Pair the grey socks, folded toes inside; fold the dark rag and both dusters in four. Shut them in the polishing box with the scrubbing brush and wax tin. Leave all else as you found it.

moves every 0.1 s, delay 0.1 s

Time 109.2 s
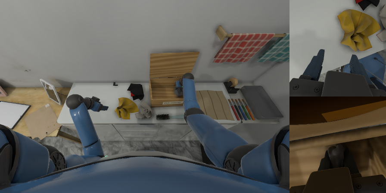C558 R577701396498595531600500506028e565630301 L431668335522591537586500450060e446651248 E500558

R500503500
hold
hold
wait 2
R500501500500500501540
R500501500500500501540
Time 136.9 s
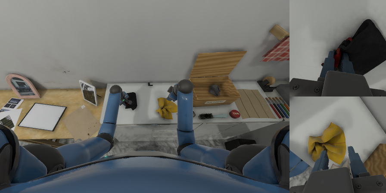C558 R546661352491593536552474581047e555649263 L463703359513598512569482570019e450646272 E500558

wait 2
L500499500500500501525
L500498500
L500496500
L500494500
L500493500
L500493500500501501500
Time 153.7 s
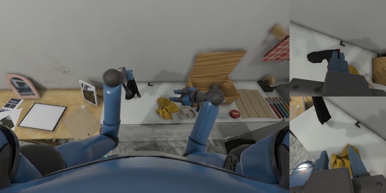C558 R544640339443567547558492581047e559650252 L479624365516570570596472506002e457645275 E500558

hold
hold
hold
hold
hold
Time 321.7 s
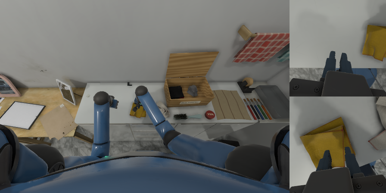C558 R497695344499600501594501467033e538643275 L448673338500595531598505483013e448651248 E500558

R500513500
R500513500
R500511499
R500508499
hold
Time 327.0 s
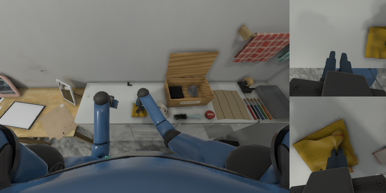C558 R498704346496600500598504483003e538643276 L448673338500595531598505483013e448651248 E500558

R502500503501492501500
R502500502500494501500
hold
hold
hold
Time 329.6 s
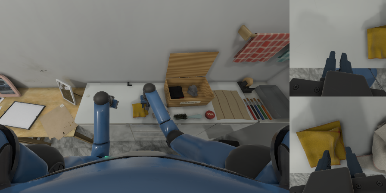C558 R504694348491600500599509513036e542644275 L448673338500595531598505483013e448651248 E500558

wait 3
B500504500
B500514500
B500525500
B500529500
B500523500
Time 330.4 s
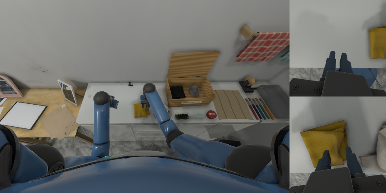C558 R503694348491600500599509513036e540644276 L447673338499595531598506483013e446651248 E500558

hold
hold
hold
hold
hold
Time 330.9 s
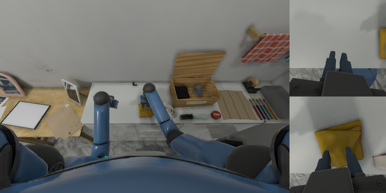C558 R504694348492600500599508513036e542644276 L448673338500595531598505483013e448651248 E500558

hold
hold
hold
hold
hold
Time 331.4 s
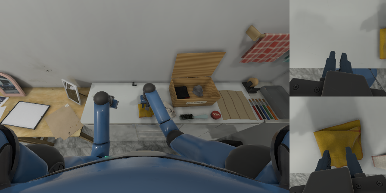C558 R505694348492600500599508513036e543644276 L449674338500595531598505483013e450651248 E500558

R499500501500503499493
R495500503500506498500
R491500505499510497500
R489500506498513497500
R490501507498515496495
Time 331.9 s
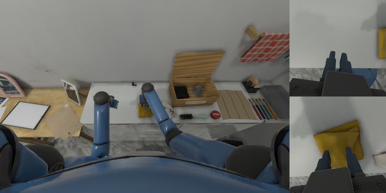C558 R502694349494600500600506504031e540643278 L448673339500595531598505483013e449651248 E500558

R491501507499515496500
R490500507499515496500
R489500507499515496500
R489500507499515496500
R489500507499514496500
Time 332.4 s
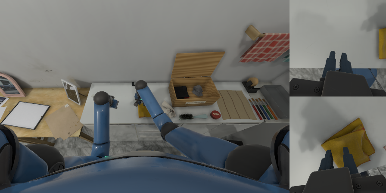C558 R496694353502600498597498475026e534638285 L448673338500595531598506483013e448651248 E500558

R490500507499514496500
R490500506499515496500
R489500506499515496500
R489500506499514496500
R492500505499511497500
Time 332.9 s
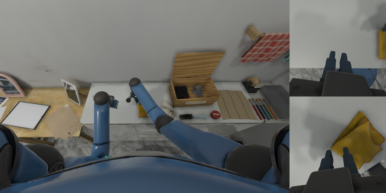C558 R491695357508599494586490449026e527631292 L448673338500595531598506483013e448651248 E500558

R495500504499508498500
hold
R499499500500501500500
hold
hold
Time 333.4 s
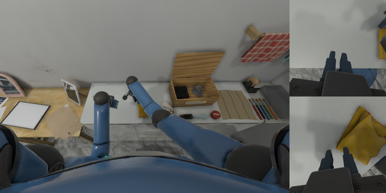C558 R488695359511599491578486439026e523626296 L448674338500595531598505483013e449651248 E500558

hold
hold
R500500500
R499500500
R499500500
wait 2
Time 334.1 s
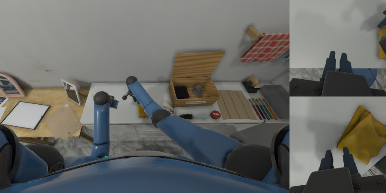C558 R488695359511599491578486439026e523626297 L448673338500595531598505483013e448651248 E500558

R501503500500500500503
R501506499
R501509499
R502511498
R503512498
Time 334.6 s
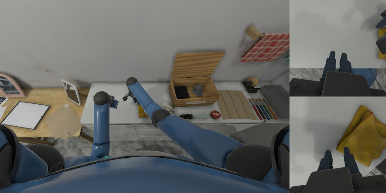C558 R488698358511599491578486439029e523626297 L448673338500595531598505483013e448651248 E500558

R502512498
R501510499
R501507500
hold
hold
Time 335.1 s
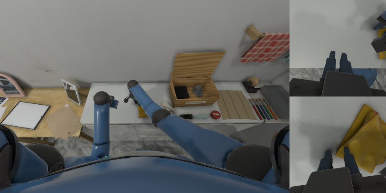C558 R489703358511599491578486439029e523626297 L448673338500595531598505483013e448651248 E500558

hold
R500500499
R500502499
R500503500
R500503500
R500504499
R500504499
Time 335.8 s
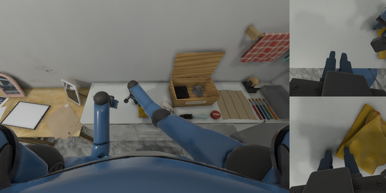C558 R489705358511599491578486439029e523626297 L448673338500595531598505483013e448651248 E500558

R500505499
hold
R500500500
hold
hold
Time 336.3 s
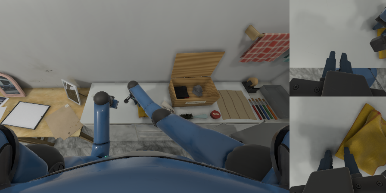C558 R489705358511599492578486439029e523625298 L448673339500595531598506483013e448651248 E500558

hold
hold
hold
R499501500
hold
hold
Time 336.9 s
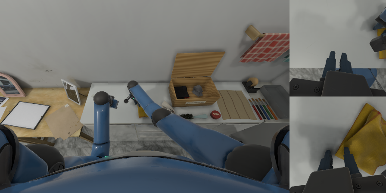C558 R489705358511599491578486439029e523625297 L448673339500595531598506483013e448651248 E500558

hold
R500501500500500500494
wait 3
R500501499500500500494
R499501500500500500494
R500501500500500500494
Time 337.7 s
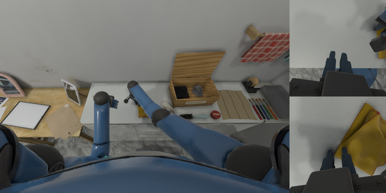C558 R489705358511599491578486439017e523625297 L448673339500595531598505483013e448651248 E500558

R500501500500500501494
R500502500500500501495
R500502500500500500496
hold
R500502500501500500497
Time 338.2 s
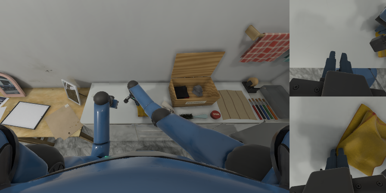C558 R489705358511599491578486439005e523625298 L448673339500595531598506483013e448651248 E500558

hold
hold
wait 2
R500497500
R501494499
R501495499
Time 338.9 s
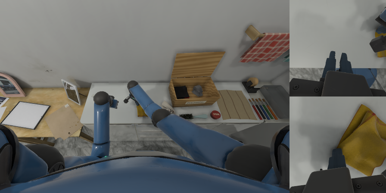C558 R489704358511599492578487439000e523626297 L448673339500595531598505483013e448651248 E500558

hold
hold
hold
hold
R501498500500500501540
R502496499501500502540
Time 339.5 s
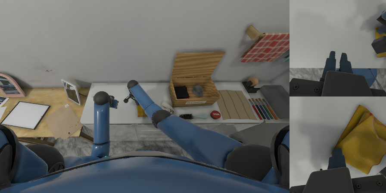C558 R489703358511599492578487439000e524627296 L448673338500595531598505483013e449651248 E500558

R503495498502500502540
R503495497502500503540
R503495498502500503540
R503496498501500502529
hold
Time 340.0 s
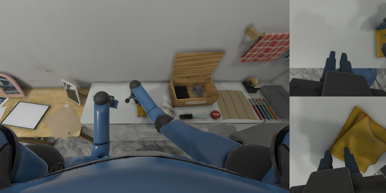C558 R490700357506600495579493439037e527631292 L448673339500595531598505483013e448651248 E500558

hold
hold
R498501501
R497504501
R496506501
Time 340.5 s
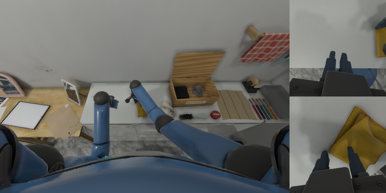C558 R490700357505600495579493439044e528632291 L448673338500595531598505483013e448651248 E500558

R496507500
R496506501501499500500
R497504501
R498502501
hold
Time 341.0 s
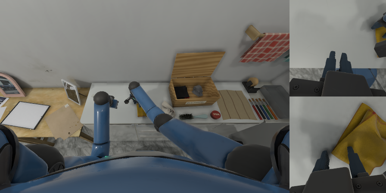C558 R488704357506600496579493439044e526630293 L448673338500595531598505483013e449651248 E500558

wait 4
R501499499
hold
hold
R500500500
hold
hold
R500501500
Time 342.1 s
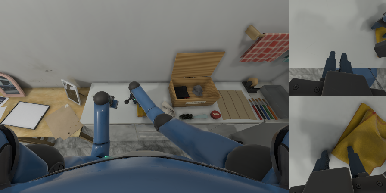C558 R488704357506600496579493439044e526630293 L448673338500595531598505483013e448651248 E500558

R500503500500501500500
R500504500
R500504500
R500504500
R499505499
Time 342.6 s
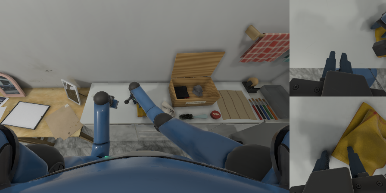C558 R488705357506600496579493439044e526630293 L448673338500595531598505483013e448651248 E500558

R500500500
hold
hold
hold
hold
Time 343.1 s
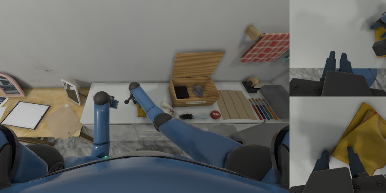C558 R488705357506600496579493439044e526630293 L448674338500595531598505483013e449651247 E500558

hold
hold
R500501500
R500502499
hold
hold
R500502499500500500494
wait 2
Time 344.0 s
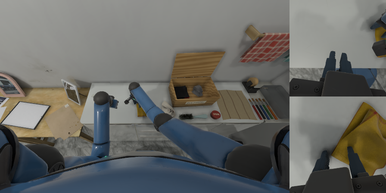C558 R488705357505600496579493439044e526630293 L448673339500595531598505483013e448651248 E500558

hold
R500502500500500500494
hold
R500502500500500500494
hold
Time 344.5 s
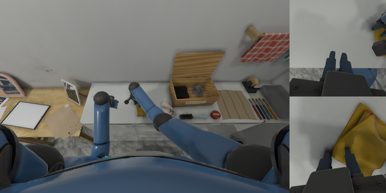C558 R488705357506600496579493439033e526630293 L448673339500595531598506483013e448651248 E500558

R499502500500500501494
hold
R500502500500500500494
hold
R500502500500500500494
